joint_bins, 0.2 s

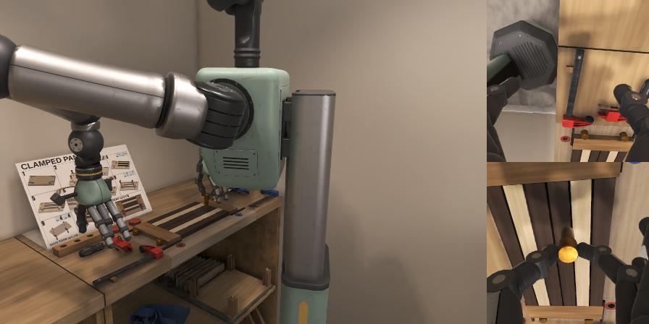R joints 104 92 -122 142 -78 -17 -18, 285 -381 959, 5 -2 -100, -92 40 -6, 15, tips 0 -17 144, 23 77 145, 0 16 146, -23 78 144. L joints 109 36 -113 128 -71 4 -24, 407 149 1023, 0 1 -100, 91 -41 0, 99, tips 0 59 145, 23 -102 129, 0 -58 146, -23 -102 129. Torso joints 824. Base. Camera -119 852 1413, 20 -95 -24, -98 -21 1

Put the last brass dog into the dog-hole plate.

85 168 166 127 135 127 84 1 128 128 128 128 128 128 128 128 128 128 128 128 128 128 128 128 128 128 127 201 128 128 128 128 128 128 128 128 128 128 128 128 128 128 128 128
